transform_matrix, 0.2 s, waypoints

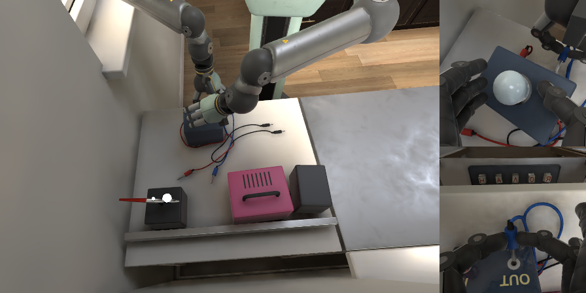R 420 -222 795, 18 10 -98, -28 96 4, 8, tips 0 -15 129, 23 78 145, 0 11 131, -23 78 145. L 523 -230 884, -30 -57 -77, -63 72 -29, 59, tips 0 39 145, 23 -38 146, 0 -38 147, -23 -38 147. Base. Camera 940 -75 1470, -46 -12 -88, -15 99 -6
right matrix: -0.943 -0.282 0.179 0.420 -0.269 0.959 0.095 -0.222 -0.199 0.041 -0.979 0.795; gripper: 0.008; thumb: 0.000 -0.015 0.129; index: 0.023 0.078 0.145; middle: 0.000 0.011 0.131; ring: -0.023 0.078 0.145
left matrix: -0.717 -0.630 -0.299 0.523 -0.398 0.722 -0.566 -0.230 0.572 -0.288 -0.768 0.884; gripper: 0.059; thumb: 0.000 0.039 0.145; index: 0.023 -0.038 0.146; middle: 0.000 -0.038 0.147; ring: -0.023 -0.038 0.147
base: 0.000 0.000 0.000

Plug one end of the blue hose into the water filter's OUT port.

right matrix: -0.951 -0.268 0.155 0.425 -0.257 0.962 0.088 -0.220 -0.173 0.043 -0.984 0.797; gripper: 0.000; thumb: 0.000 -0.007 0.124; middle: 0.000 -0.002 0.123
left matrix: -0.719 -0.629 -0.296 0.523 -0.397 0.721 -0.568 -0.230 0.571 -0.290 -0.768 0.883; gripper: 0.061; thumb: 0.000 0.041 0.146; index: 0.023 -0.037 0.146
